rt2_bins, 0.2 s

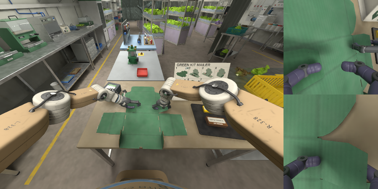R 548 -144 2, 26 0 -97, -3 -100 -1, 35, tips 0 -26 129, 0 26 131. L 545 38 35, 16 -71 -69, -21 -70 68, 34, tips 0 27 130, 0 -24 130. Base. Head 0 44. Camera 103 1 595, 72 0 -70, 0 -100 0

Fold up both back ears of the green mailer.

0 127 125 140 146 128 134 180 128 128 128 128 128 128 128 128 127 125 128 127 187 128 128 128 128 128 128 128 128 128 128 128
